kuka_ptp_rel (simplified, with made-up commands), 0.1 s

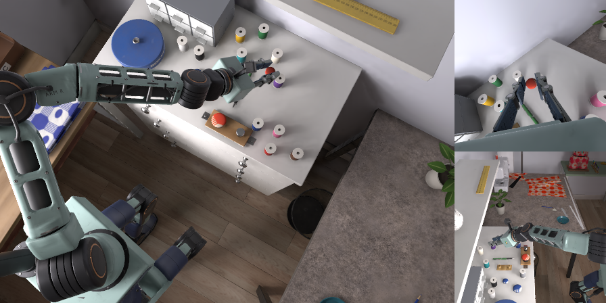R joints 122 -59 110 112 126 22 107, 692 -8 959, 76 -25 -60, -31 -95 -1, 27. Torso joints 331. Camera 319 -174 1851, 14 12 -98, 64 -77 0

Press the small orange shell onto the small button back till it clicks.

PTP_REL {A1 -2.21, A2 1.54, A3 0.58, A4 2.17, A5 0.20, A6 -4.77, A7 2.57}
GRIP(15.8)
